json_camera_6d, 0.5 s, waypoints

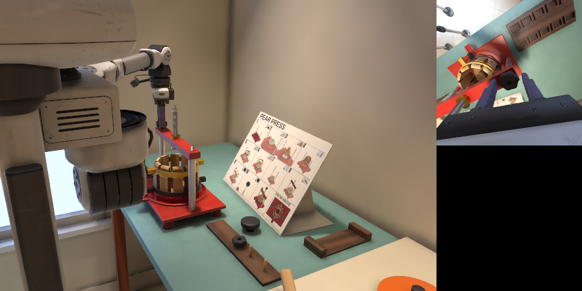R -197 -84 1274, -2 94 34, -22 -33 92, 52. Base. Camera 1349, 2 -95 -32
{"arm": {"position": [-0.197, -0.084, 1.274], "rotation": [-0.975, 0.059, -0.216, -0.223, -0.334, 0.916], "gripper": 0.052}, "base": [0.000, 0.000, 0.000]}

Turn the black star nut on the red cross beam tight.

{"arm": {"position": [-0.196, -0.084, 1.274], "rotation": [-0.997, -0.043, 0.060, 0.071, -0.337, 0.939], "gripper": 0.028}, "base": [0.000, 0.001, 0.000]}
